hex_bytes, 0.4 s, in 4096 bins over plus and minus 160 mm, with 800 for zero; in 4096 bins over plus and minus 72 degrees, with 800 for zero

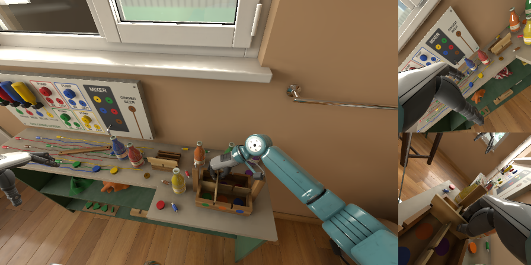R 73 545 316, -6 100 -1, -99 -5 12, 2, tips 15 37 125, 21 54 126, 3 53 126. L -463 398 217, 0 100 0, -14 0 -99, 96, tips 15 12 123, 21 -106 124, 4 -106 125. Base. Camera 640, 0 69 72, 100 0 0

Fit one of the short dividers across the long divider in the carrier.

7FE7FD823800800800FFF800800800800800800800800800800800800800800800000800800800800800800800800800800800800
